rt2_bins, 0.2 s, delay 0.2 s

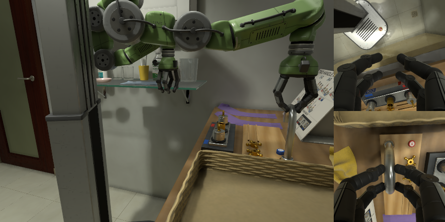R 574 -229 193, 0 1 -100, -90 43 1, 12, tips 19 -13 145, 18 15 146, -18 15 146, -18 -14 146. L 244 169 190, 0 0 -100, 70 71 0, 24, tips 18 20 147, 18 -20 147, -18 -20 147, -18 20 147. Base. Camera 155 -793 345, 8 96 -26, 100 -9 -1

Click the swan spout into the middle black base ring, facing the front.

0 128 128 143 128 128 128 255 128 128 128 128 128 128 128 128 128 128 128 128 128 128 128 128 128 128 206 128 128 128 128 128 128 128 128 128 128 128 128 128 128 128
